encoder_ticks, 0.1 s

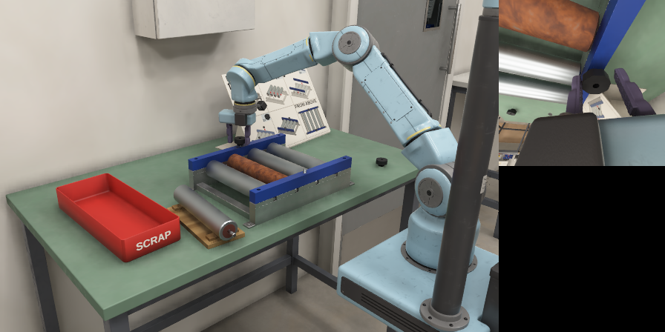R joints 11 47 37 76 -52 80 -114, 659 86 111, 0 -2 -100, 87 49 -1, 44. Torso joints 479. Base. Camera -399 951 589, 71 -59 -38, -64 -77 -1
2178,2577,2470,2907,1455,2955,753,44,479,0,0,2048

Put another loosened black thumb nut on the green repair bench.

2152,2564,2433,2916,1489,2935,1039,44,479,0,0,2048
